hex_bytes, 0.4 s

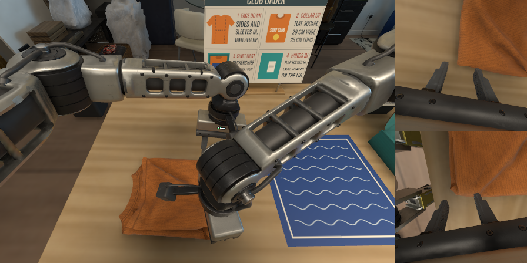R 32 405 99, -2 100 -2, -19 1 98, 48. L 47 405 267, -8 99 -15, -99 -7 7, 48. Base. Head 0 50. Camera 1296, 0 77 64, 100 0 0

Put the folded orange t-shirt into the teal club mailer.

7F7801822817862B5290980C7FA81F7CD84C7FE8FE800800800800800
